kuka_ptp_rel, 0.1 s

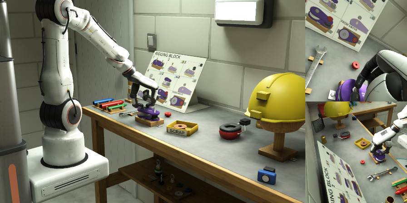R joints -20 -5 130 -54 39 63, 537 100 60, 0 0 -100, 94 -35 0, 2, tips 25 50 154, 26 82 157, 9 64 89, -15 61 80, -31 59 72. Torso joints 457. Base. Camera -511 -1127 533, 64 72 -26, 74 -67 -1

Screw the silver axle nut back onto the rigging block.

PTP_REL {A1 -2.35, A2 2.68, A3 -2.84, A4 -2.80, A5 8.87, A6 6.90}
GRIP(0.1)
